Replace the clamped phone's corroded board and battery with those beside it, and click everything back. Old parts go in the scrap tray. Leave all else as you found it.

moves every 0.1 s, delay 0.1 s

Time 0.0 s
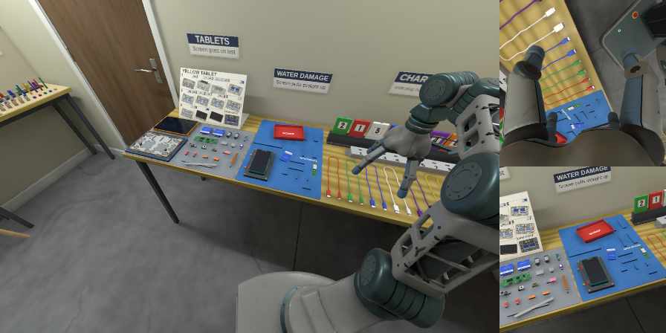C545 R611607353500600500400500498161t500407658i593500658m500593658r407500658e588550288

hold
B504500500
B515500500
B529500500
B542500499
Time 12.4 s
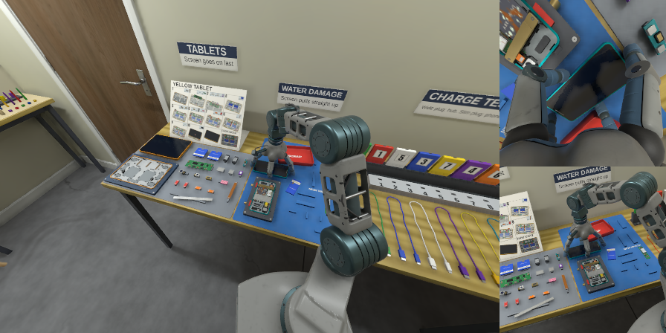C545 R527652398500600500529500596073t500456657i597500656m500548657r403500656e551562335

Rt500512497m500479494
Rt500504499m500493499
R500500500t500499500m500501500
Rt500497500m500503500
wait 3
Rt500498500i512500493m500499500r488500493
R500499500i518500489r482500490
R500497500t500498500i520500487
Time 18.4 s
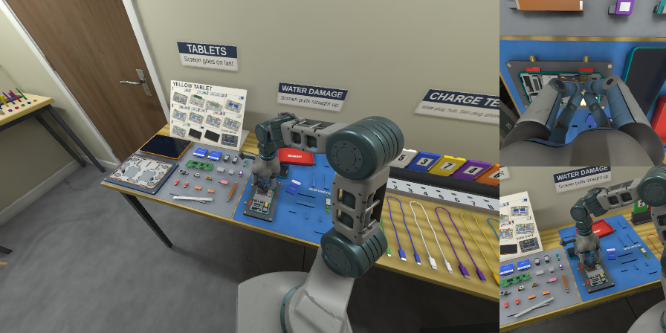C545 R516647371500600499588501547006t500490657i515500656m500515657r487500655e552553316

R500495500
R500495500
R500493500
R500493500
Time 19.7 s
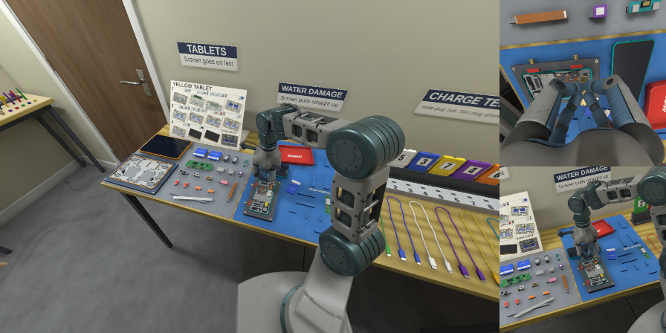C545 R517639377500600500594500534006t500490658i515500656m500515657r487500655e552553318

R508496551500540499500
R509500553500541499500
R509503553501542500500
R509506553501542500500
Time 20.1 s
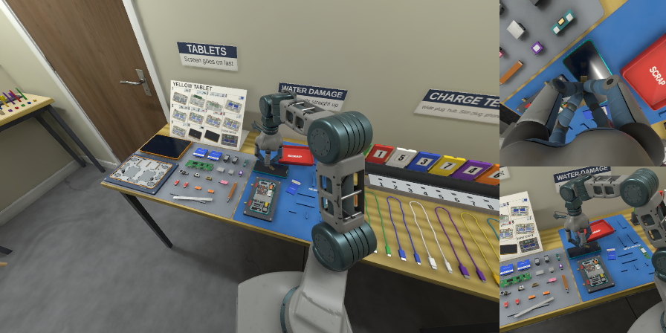C545 R521637397500600499598500478006t500490658i515500656m500515657r488500655e547558332

R508509553501542499500
R507514548501538499500e490532539
R506518541501532499500
R506521529501523500500
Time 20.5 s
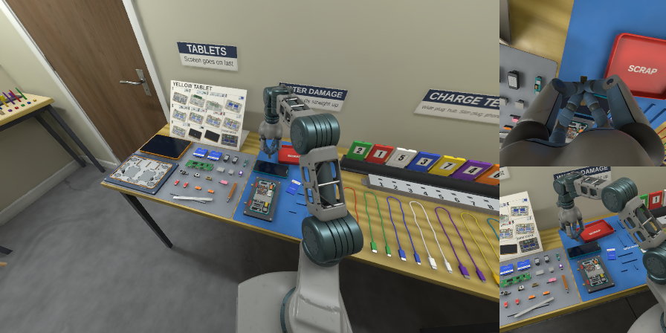C545 R525641419500600499568499426006t500490658i515500656m500515657r488500655e542570350

R502523519502514500500
R501519509502507500500
R500512503
R500508500
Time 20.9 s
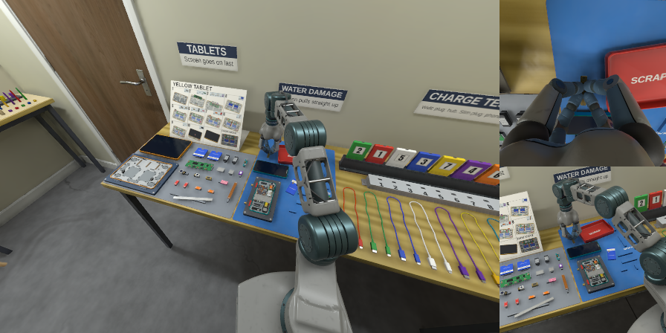C545 R526650428500600500548500412006t500490658i515500656m500515657r488500655e540579358

R500505500
R500503500
hold
hold
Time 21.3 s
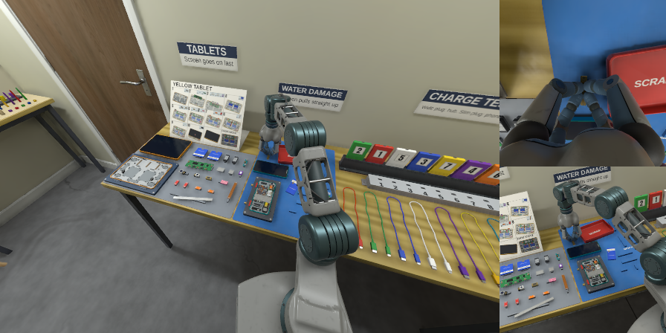C545 R526653428500600500547500412006t500490658i515500656m500515657r488500655e540579358

hold
Rt500509493i505500499m500500497r499500497
Rt500487497i509500499m500509499r491500499
hold
Rt500487497i509500499m500509499r491500499
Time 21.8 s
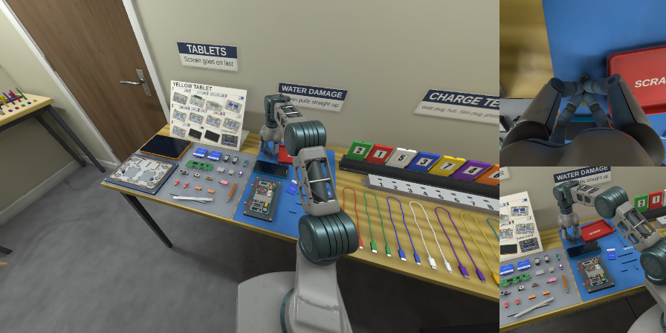C545 R526653428500600500548500412008t500489655i517500655m500516655r486500653e540579358

Rt500485501i510500501m500511501r488500502
Rt500491503i506500502m500507502r491500503
Rt500496504i503500503m500504503r494500504
hold
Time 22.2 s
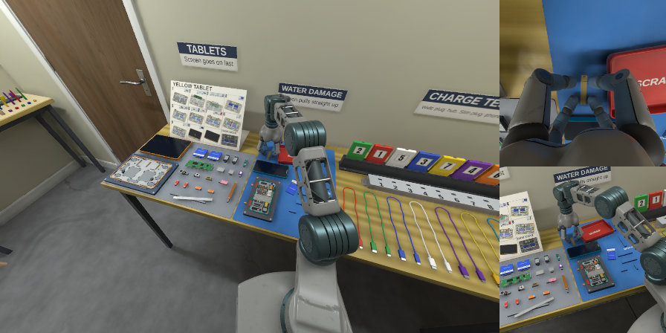C545 R526653428500600500548500412039t500471655i529500656m500528656r473500655e540579358

hold
Rm500499500
Rm500498500
Rm500498499
R500500500m500497499
R500497500m500499499
R500493499m500501500
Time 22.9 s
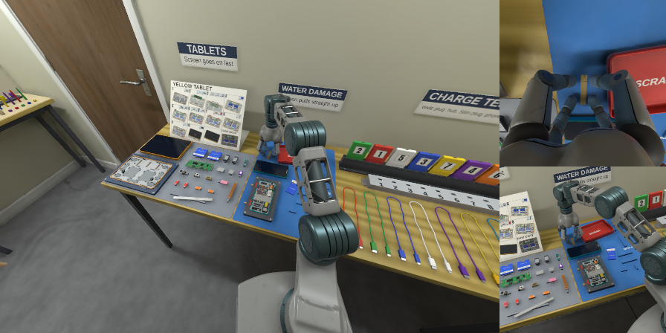C545 R526653428500600500548500412037t500471658i529500658m500527657r471500657e540579358

R499485495500497500500
R498479489500493500500
R496477478500486500500
R494479468499480500500
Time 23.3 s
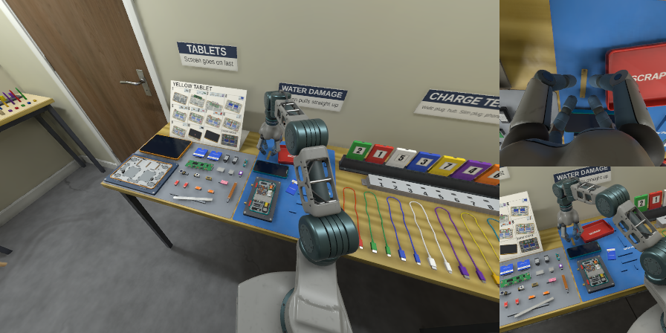C545 R526647426500600500552500414038t500471658i529500658m500528657r471500657e540575355

R492482459499475500500
R491485454499472500500
R491489452499470500500
R491492452499470500500
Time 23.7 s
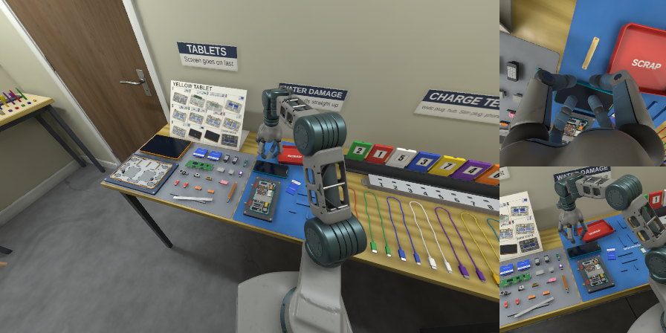C545 R523639410500600500578500437038t500471658i529500658m500528657r471500657e543563341

R491496452499470500500e514484464
R491497452499470500500
R491499452499470500500
R490501452499469500500
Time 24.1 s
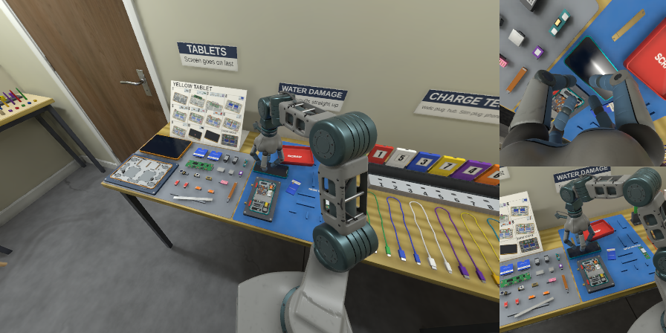C545 R519637390501600501597500477038t500471658i529500658m500528657r471500657e548555326

R491504452499470501500
R492506453499471501500
R492509457499473500500
R492511463499477500500
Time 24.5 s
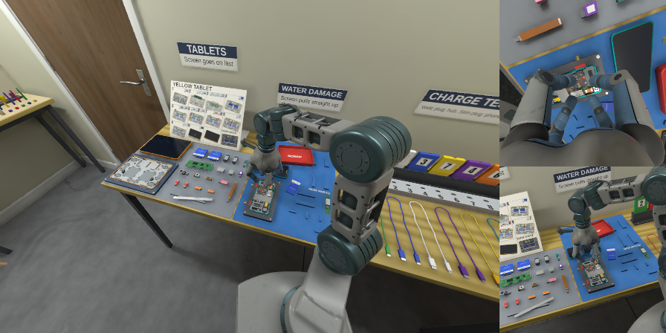C545 R515639369500600501598500521038t500471658i529500658m500528657r471500657e553551312

R495513474499484500500
R497514484499490500500
R499513493499495500500
R500511498
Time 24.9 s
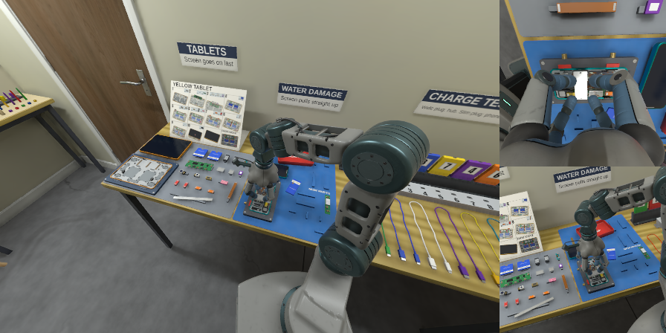C545 R512644357500600501589500546038t500471658i529500658m500528657r471500657e555550307

R500508501
R500506501
R500503500
hold
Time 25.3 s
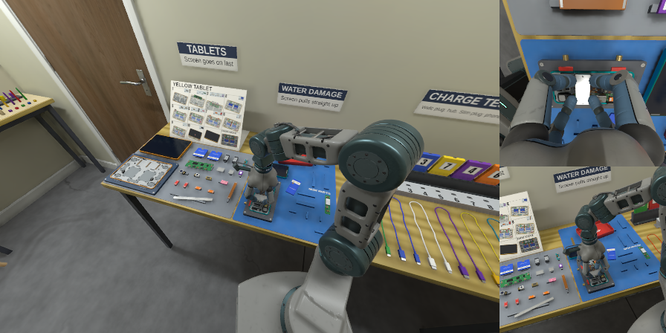C545 R512648357500600500588500547038t500471658i529500658m500528657r471500657e554550308

Rr500500501
Rr500500502
Rt500511500i490500500m500491501
Rt500516500r506500501
Rt500517499i489500499m500490500r509500501
Rt500518497i489500499m500488498
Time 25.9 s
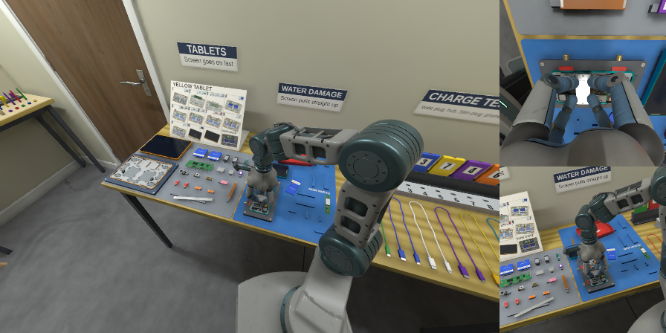C545 R512647357500600500588500547028t500478660i525500659m500525659r474500658e554550308

Rt500521494i487500497m500486496r511500498
Rt500522492r514500496
Ri486500495m500485495r514500495
Ri489500496r514500495
hold
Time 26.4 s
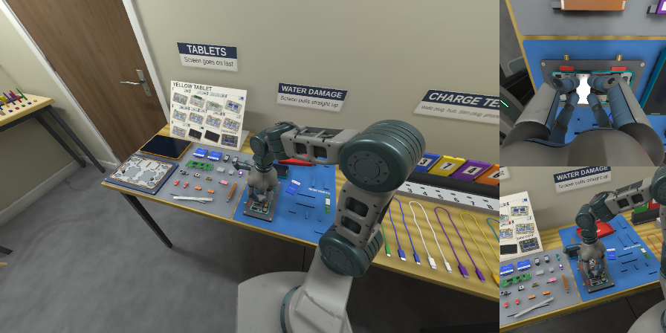C545 R512647357500600499588501547027t500479662i524500661m500525661r477500660e555550308

hold
R500503501
R500500501
R500498501
R500496501
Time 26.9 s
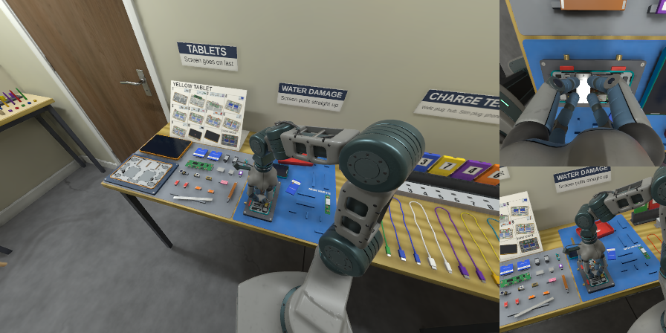C545 R512646357500600499588500547027t500479662i525500662m500525661r478500661e555550308

R500495501
R500495500
R500493500
R500492500
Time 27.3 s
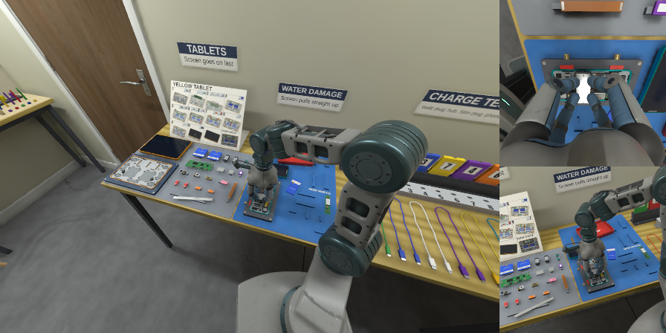C545 R512644357500600500588500547027t500479662i525500662m500525662r478500661e555550307

R500495500
hold
hold
R506495499
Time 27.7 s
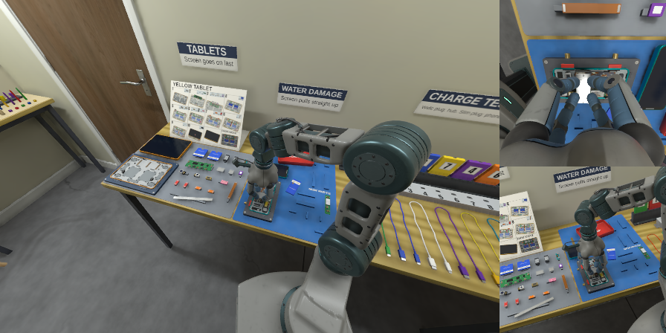C545 R512643357500600500588500547027t500479662i525500662m500525662r478500661e556550306

R513490499
R526489497
R537492496
R547495495
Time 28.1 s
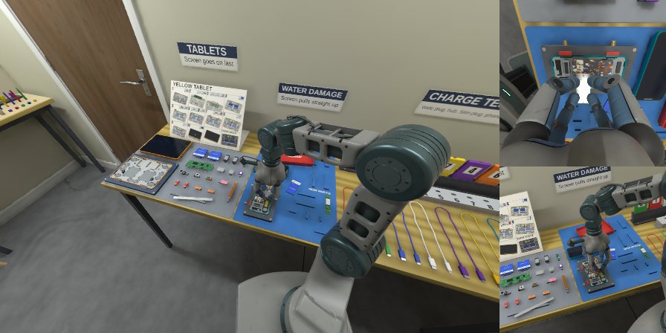C545 R520639356500600500588500547027t500479662i525500662m500525662r478500661e560549303

R552498495
R554502495
R554505494
R549509494
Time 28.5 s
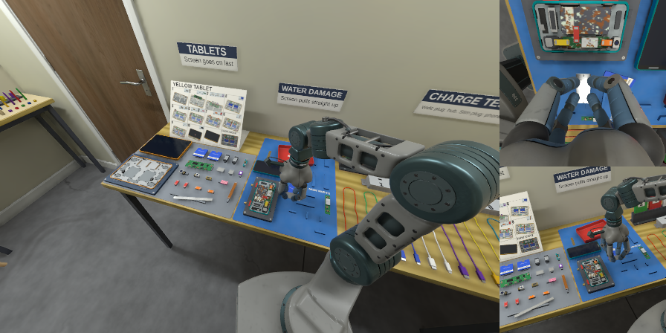C545 R542639354500600500588500547027t500479662i525500662m500525662r478500661e569549293

R542513496
R530517497
R518518498
R508515499
